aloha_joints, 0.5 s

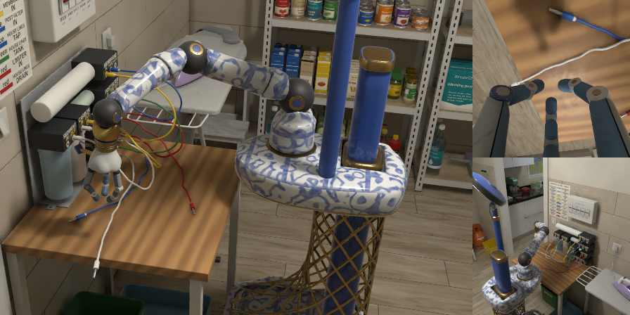R joints -9 66 59 69 121 -69 24, 546 366 137, 8 4 -100, -73 -68 -9, 24, tips 0 -20 146, 17 10 147, -17 10 146. Torso joints 582. Base. Camera -39 1747 1075, 14 -87 -48, -98 -18 4
[-0.159, 1.157, 1.031, 1.196, 2.113, -1.206, 0.413, 0.17, 0.000, -0.020, 0.146, 0.017, 0.010, 0.147, -0.017, 0.010, 0.146, 0.582, 0.000, 0.000, 0.000]

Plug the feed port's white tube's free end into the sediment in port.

[-0.289, 1.240, 0.955, 1.022, 2.159, -1.251, 0.720, 0.17, 0.000, -0.020, 0.146, 0.018, 0.010, 0.146, -0.017, 0.010, 0.146, 0.582, 0.000, 0.000, 0.000]
